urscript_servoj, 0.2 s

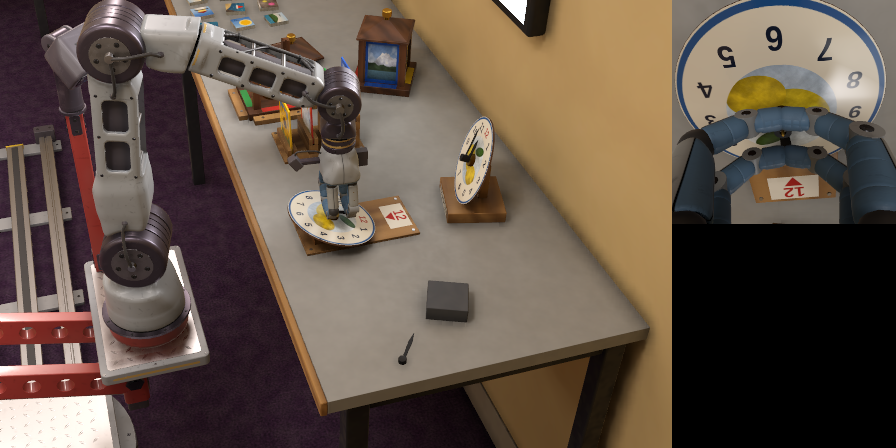R joints 15 -3 116 0 67 -100, 671 -99 42, 0 0 -100, 9 100 0, 0, tips 18 -4 130, 18 2 130, -18 5 131, -18 -5 131. Torso joints 94. Camera 249 -1426 1132, 23 74 -63, 96 -29 1
servoj([0.2620, -0.0553, 2.0171, -0.0011, 1.1758, -1.7462])
rq_move(255)
set_thumb([0.018, -0.004, 0.130])
set_index([0.018, 0.002, 0.130])
set_middle([-0.018, 0.005, 0.131])
set_ring([-0.018, -0.005, 0.131])
set_torso([0.094])

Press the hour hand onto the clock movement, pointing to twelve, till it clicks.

servoj([0.2620, -0.0473, 2.0213, -0.0009, 1.1614, -1.7468])
set_thumb([0.018, 0.013, 0.114])
set_index([0.018, -0.025, 0.105])
set_middle([-0.018, -0.025, 0.104])
set_ring([-0.018, 0.025, 0.104])
